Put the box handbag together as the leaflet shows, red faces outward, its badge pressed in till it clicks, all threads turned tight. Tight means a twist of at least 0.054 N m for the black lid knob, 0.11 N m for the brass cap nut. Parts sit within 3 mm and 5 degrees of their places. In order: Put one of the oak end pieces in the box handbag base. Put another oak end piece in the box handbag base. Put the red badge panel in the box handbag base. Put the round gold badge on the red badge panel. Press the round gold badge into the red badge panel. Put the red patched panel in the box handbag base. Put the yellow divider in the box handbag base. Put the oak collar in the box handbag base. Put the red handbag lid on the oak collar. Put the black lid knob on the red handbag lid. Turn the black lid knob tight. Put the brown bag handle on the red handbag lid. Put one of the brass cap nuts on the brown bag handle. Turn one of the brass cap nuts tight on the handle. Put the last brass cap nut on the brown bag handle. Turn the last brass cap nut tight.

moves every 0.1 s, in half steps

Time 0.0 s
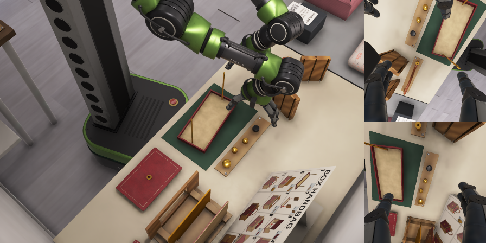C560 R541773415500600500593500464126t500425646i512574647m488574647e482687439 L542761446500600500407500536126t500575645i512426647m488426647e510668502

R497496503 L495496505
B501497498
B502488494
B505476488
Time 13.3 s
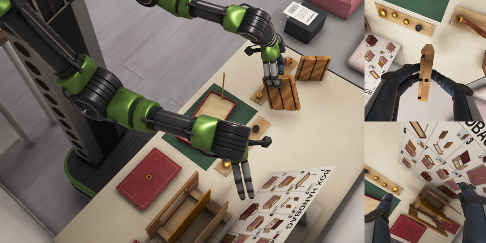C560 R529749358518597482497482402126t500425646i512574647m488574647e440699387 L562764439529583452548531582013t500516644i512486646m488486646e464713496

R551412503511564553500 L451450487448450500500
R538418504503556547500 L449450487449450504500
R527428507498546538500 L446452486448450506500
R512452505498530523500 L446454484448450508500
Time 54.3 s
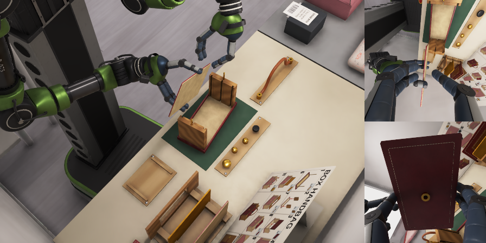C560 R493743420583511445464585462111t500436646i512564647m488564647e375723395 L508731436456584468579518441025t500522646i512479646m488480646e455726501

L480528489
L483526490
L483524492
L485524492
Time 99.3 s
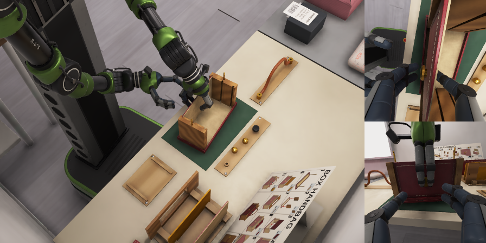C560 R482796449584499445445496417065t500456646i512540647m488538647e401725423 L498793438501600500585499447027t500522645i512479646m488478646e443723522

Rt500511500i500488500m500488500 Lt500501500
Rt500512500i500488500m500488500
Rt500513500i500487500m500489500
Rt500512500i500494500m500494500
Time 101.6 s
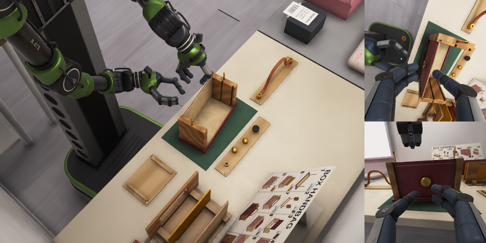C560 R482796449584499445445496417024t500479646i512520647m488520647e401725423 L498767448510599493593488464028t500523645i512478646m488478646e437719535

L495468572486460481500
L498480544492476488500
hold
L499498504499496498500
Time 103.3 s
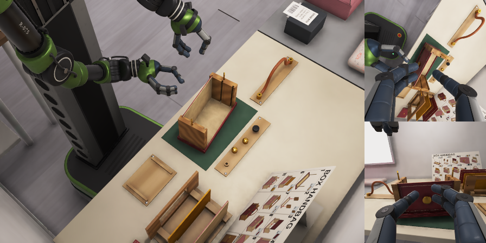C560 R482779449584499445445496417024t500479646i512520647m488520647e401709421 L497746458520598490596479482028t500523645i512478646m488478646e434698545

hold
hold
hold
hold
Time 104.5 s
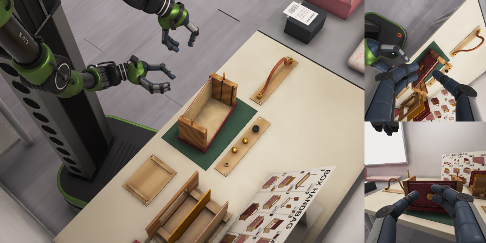C560 R474778452593499464464496407024t500479646i512520647m488520647e401708409 L487745464522597494598479503028t500523645i512478646m488478646e408696536

B498475550
B498482536
B499491519
hold
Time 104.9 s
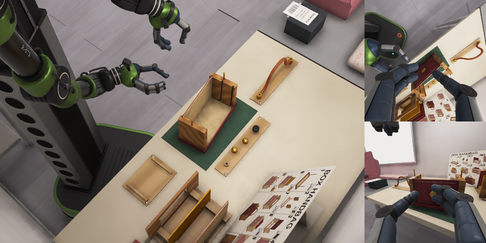C560 R470778453597499475475497403024t500479646i512520647m488520647e403708402 L482745466522597497597479514028t500523645i512478646m488478646e394696529

L502500506
hold
hold
hold
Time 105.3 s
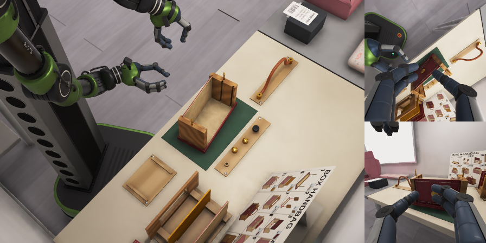C560 R471778455597499475475496403024t500479646i512520647m488520647e403708403 L483745468522598496597479514028t500523645i512478646m488478646e394696529

hold
hold
hold
hold
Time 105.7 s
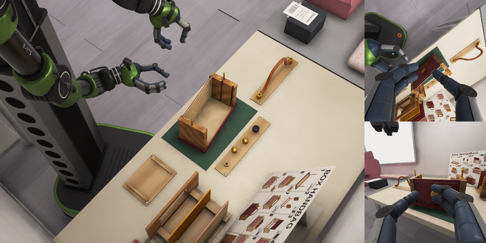C560 R470778454597499475475496403024t500479646i512520647m488520647e403708403 L482745467522598496597479514028t500523645i512478646m488478646e394696529

hold
hold
R501490489509512502500
R506478478518526505500
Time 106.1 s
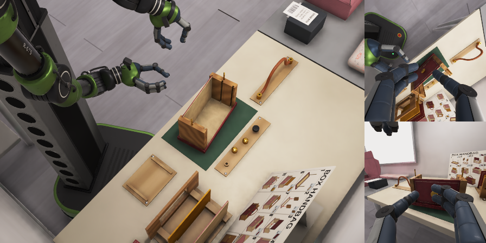C560 R470778454596499474474497404024t500479646i512520647m488520647e403708403 L483745467522598496597479514028t500523645i512478646m488478646e394696529

R512466455527544509500
R517460433535556513500
R522460409539562512500
R527464389539560512500
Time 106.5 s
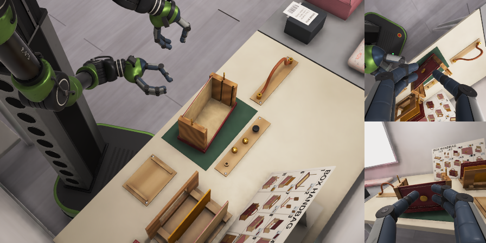C560 R473773444585512449448511415024t500479646i512520647m488520647e402708396 L483745467522598496597479514028t500523645i512478646m488478646e394696529

R530470377534556511500
R530474371532552510500
R530480369529548508500
R532482369527544507500
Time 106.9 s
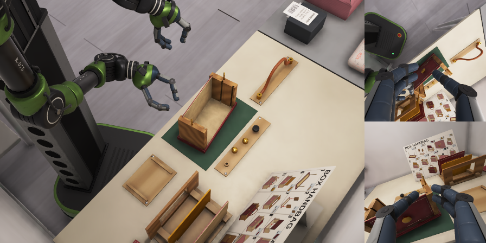C560 R478769423565529430424521438024t500479646i512520647m488520647e399709385 L483745467522598496597479514028t500523645i512478646m488478646e394696529

R532486369525542508500
R532488369525540508500
R531490367525538508500
R531492367524538506500
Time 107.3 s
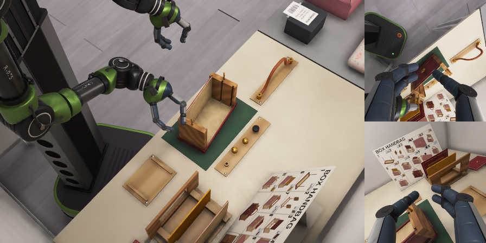C560 R483767401546543422411524461024t500479646i512520647m488520647e393708378 L483745467522598496597479514028t500523645i512478646m488478646e394696529

R531494365522538506500
R533496366522538506500
R533498364522538506500
R533500366522538506500
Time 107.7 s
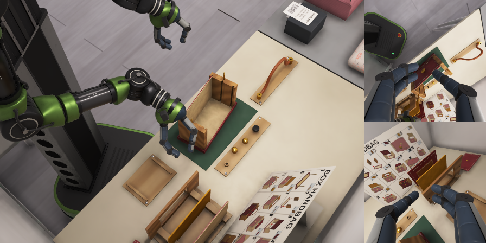C560 R488767379526555421404524485024t500479646i512520647m488520647e388708380 L483745467522598496597479514028t500523645i512478646m488478646e394696529

R533502364525540508500
R533504364525540508500
R535504364527542507500
R535508364527544509500
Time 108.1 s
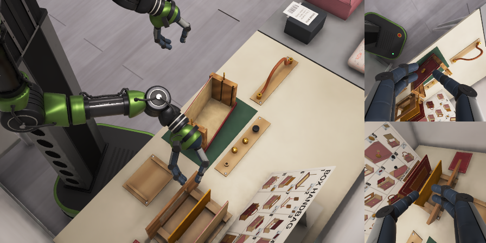C560 R493768357506567426403520511024t500479646i512520647m488520647e391708386 L483745467522598496597479514028t500523645i512478646m488478646e394696529

R535512364530550510500
R535516364532554512500
R533522374537560513500
R529526388539562512500
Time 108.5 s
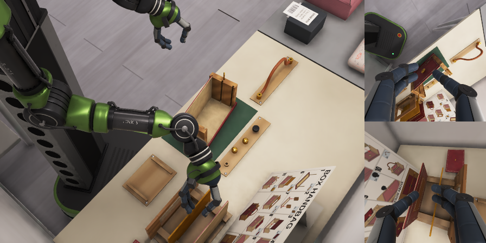C560 R498771336481579442410509542024t500479646i512520647m488520647e409709386 L483745467522598496597479514028t500523645i512478646m488478646e394696529

R522528415536558511500
R514524440530548510500
R507514467521530507500
hold
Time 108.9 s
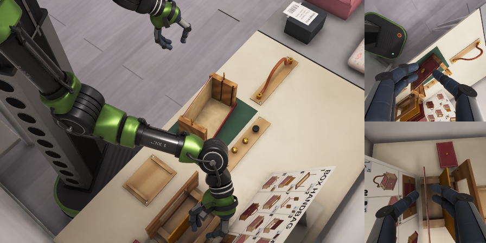C560 R501775325462586465425494566024t500479646i512520647m488520647e428704379 L483745467522598497597479514028t500523645i512478646m488478646e394696529

hold
R498498499500502500500
hold
hold
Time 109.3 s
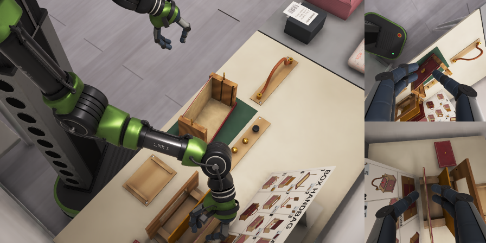C560 R500775324461586468427492568024t500479646i512520647m488520647e429704379 L483745467522598496597479514028t500523645i512478646m488478646e394696529

hold
hold
hold
hold
hold
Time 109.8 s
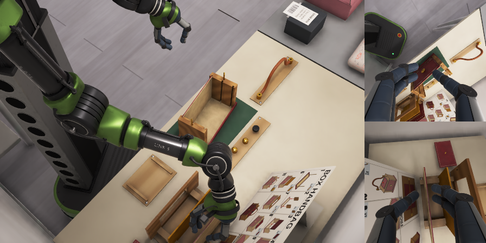C560 R501776324461586467427492568024t500479646i512520647m488520647e429704379 L483745467522598496597479514028t500523645i512478646m488478646e394696529

hold
hold
L499498502
hold
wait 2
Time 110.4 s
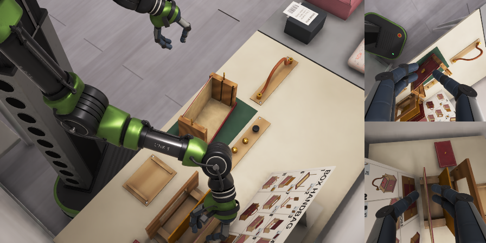C560 R501776324461586467427493568024t500479646i512520647m488520647e429704379 L483745467522598496597479514028t500523645i512478646m488478646e394696529

R491510498
R486520496
R484528494
R485528492501502498500
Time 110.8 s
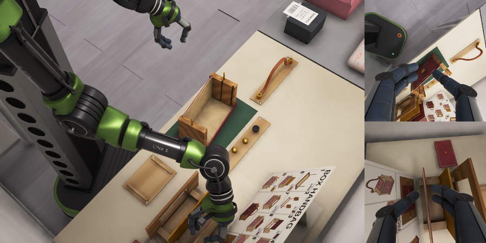C560 R499779324461586468427492568024t500479646i512520647m488520647e429704378 L483745467522598496597479514028t500523645i512478646m488478646e394696529

R485528492
R485526492
R485526492500500500500
R487524491
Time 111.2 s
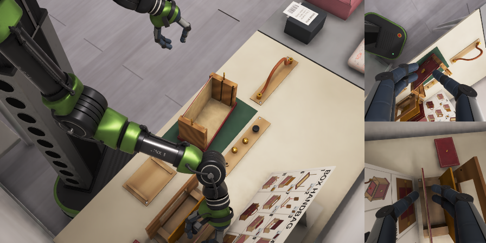C560 R497783322461587468427493568024t500479646i512520647m488520647e429704378 L483745467522598496597479514028t500523645i512478646m488478646e394696529

hold
R495508497
hold
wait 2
Rt500505500i500495500m500495500
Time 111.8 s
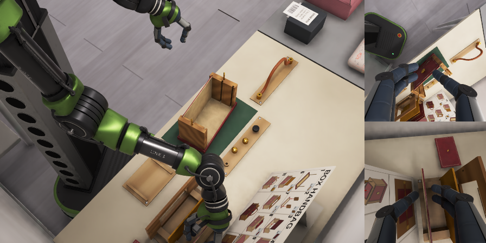C560 R496785322461587468427492568024t500479646i512520647m488520647e429704378 L483745467522598496597479514028t500523645i512478646m488478646e394696529

Rt500506500i500494500
Rt500506500i500494500m500494500
Rt500506500i500494500m500494500
Rt500506500i500494500m500494500
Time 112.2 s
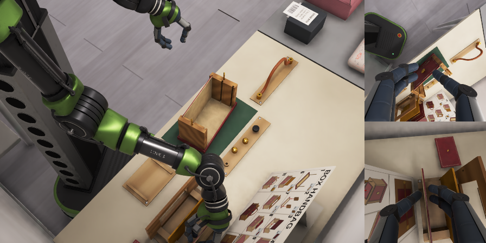C560 R496785322461587468427493568011t500486646i512514647m488514647e429704378 L483745467522598496597479514028t500523645i512478646m488478646e394696529

Rt500506500i500494500m500494500
Rt500506500i500494500m500494500
Rt500505500i500494500m500494500
Rt500506497i500495498m500496498
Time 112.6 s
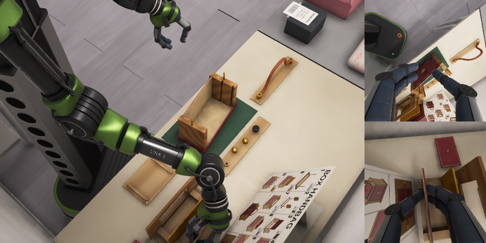C560 R496785322461587468427493568001t500491647i512509648m488509648e429704378 L483745467522598496597479514028t500523645i512478646m488478646e394696529

Rt500516491i500488493m500488494
Rt500524485i500481489m500481490
Rt500526484i500479488m500480489
Ri500478489m500479489
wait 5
R498484501
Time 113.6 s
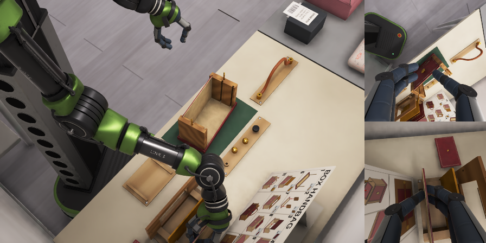C560 R496785322461587468427492568000t500493645i512508647m488508647e429704378 L483745467522598496597479514028t500523645i512478646m488478646e394696529

R498472501
R498460501
R498456501
R498452501501504496500
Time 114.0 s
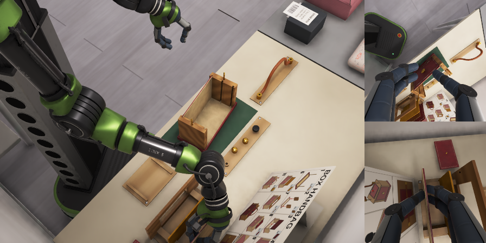C560 R496780322461587468427493568000t500493645i512508647m488508647e427705378 L483745467522598496597479514028t500523645i512478646m488478646e394696529

R499450502504510491500
R498454507510524476500
R499460511516536467500
R497464513519544457500
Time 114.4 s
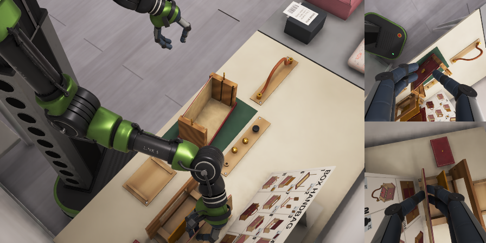C560 R496774322466590474432496573000t500493645i512508647m488508647e423706379 L483745467522598496597479514028t500523645i512478646m488478646e394696529

R500464515521548455500
R499466519523550454500
R500466523523552454500
R500468529525552456500
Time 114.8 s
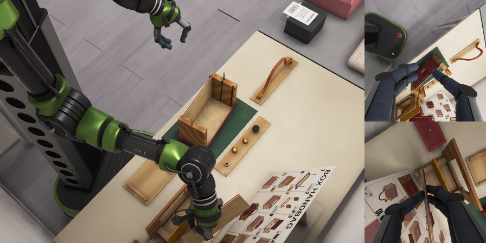C560 R497768326489599494457501590000t500493645i512508647m488508647e417707380 L483745467522598496597479514028t500523645i512478646m488478646e394696529

R503468534527552455500
R504468543529550456500
R506470550532550458500 L496500501
R507470556535550461500
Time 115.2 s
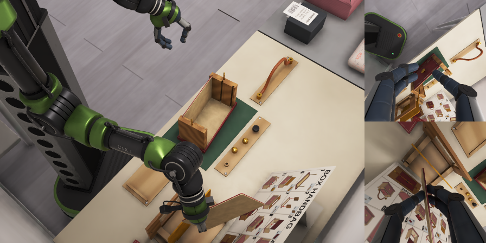C560 R498763332511599508481495598000t500493645i512508647m488508647e410708382 L483745467522598496597479514028t500523645i512478646m488478646e394696529

R510472564537550463500
R512472571540550466500
R512474580543550467500t500524486m500478489
R515474589546550471500
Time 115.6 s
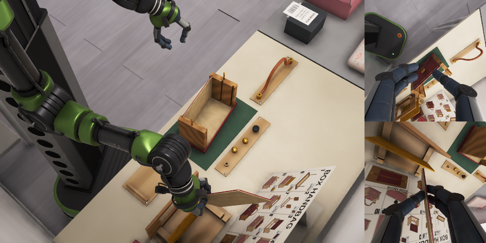C560 R501758344538590523509472596000t500493645i512508647m488508647e404709386 L483745467522598497597479514028t500523645i512478646m488478646e394696529

R517476597547548474500
R519476607550546480500
R522478614553546483500
R526480622555546489500
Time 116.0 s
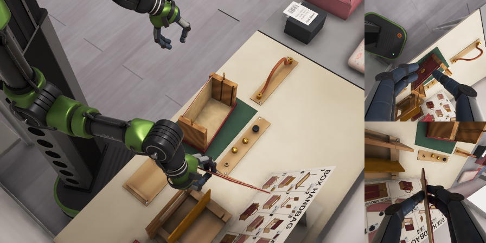C560 R505754361557576532528445579000t500493645i512508647m488508647e398709388 L482745467522598497597479514028t500523645i512478646m488478646e394696529

R528482629557544495500
R529484633558544500500
R530484637557542505500
R530486639558542513500
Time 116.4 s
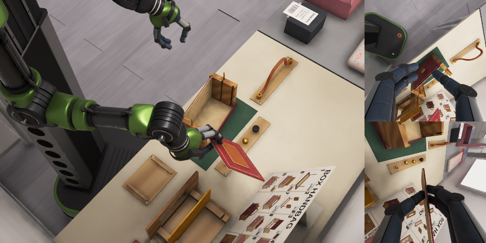C560 R510751383567564538544424548000t500493645i512508647m488508647e396709388 L483745467522598497597479514028t500523645i512478646m488478646e394696529

R530486639555542520500
R530488637553540527500
R529490633550540532500
R529490625546540537500
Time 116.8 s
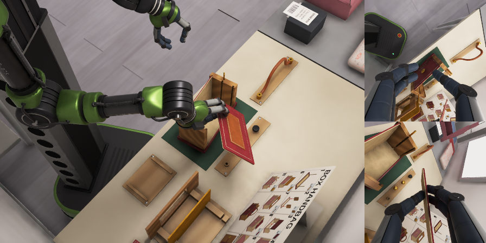C560 R516749405569560540562422512000t500493645i512508647m488508647e402709387 L483745467522598497597479514028t500523645i512478646m488478646e394696529

R526492617541540543500
R525492605536540548500
R522492595533540551500
R521492581527540553500
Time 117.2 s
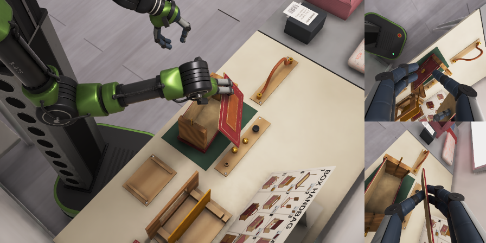C560 R520749423562569538578441480000t500493645i512508647m488508647e414708389 L483745467522598496597479514028t500523645i512478646m488478646e394696529

R517492568524540556500
R513494553518540557500t500523486i500478488m500478487
R511494540514538558500
R509494531511534555500 L498498499
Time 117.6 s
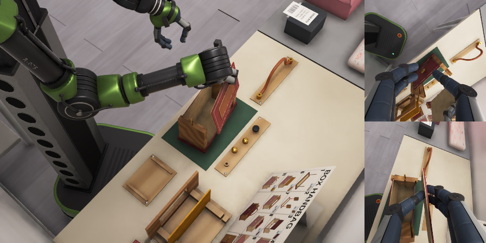C560 R522748433546582534585471455000t500493645i512508647m488507646e427705392 L483745467522598496597479514028t500523645i512478646m488478646e394696529

R507494525509530547500
R502496516505520534500
hold
R498498501502504506500
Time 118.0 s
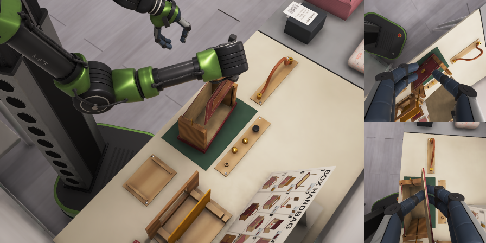C560 R523748436532589532582491443000t500493645i512508646m488507646e435702393 L483745467522598496597479514028t500523645i512478646m488478646e394696529

hold
hold
hold
hold
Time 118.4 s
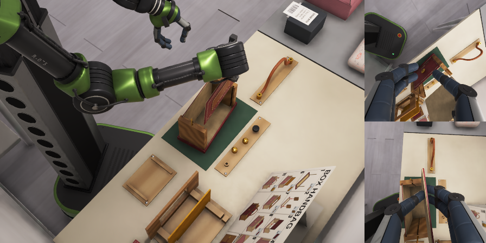C560 R523748436532589532582492443000t500493645i512508646m488507646e435702393 L483745467522598496597479514028t500523645i512478646m488478646e394696529

hold
hold
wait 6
R496502501495500497500
R495504504491500496500
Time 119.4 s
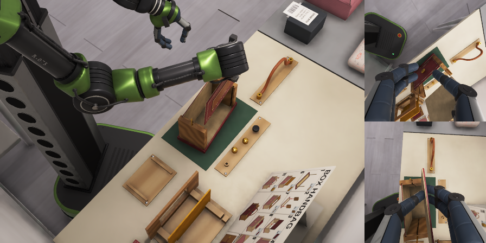C560 R523748436532589531582491443000t500493645i512508646m488507646e435702393 L483745467522598496597479514028t500523645i512478646m488478646e394696529

R495504504
hold
hold
hold
L497500497
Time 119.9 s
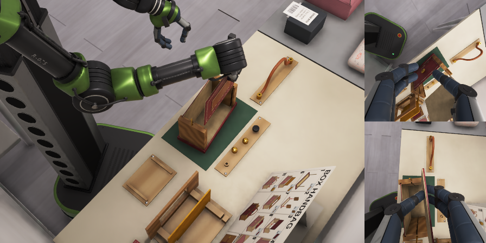C560 R523749437533590529581488443000t500493645i512508646m488507646e434702394 L483745467522598496597479514028t500523645i512478646m488478646e394696529

hold
R498498499
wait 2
R498502499499502498500
R498506499
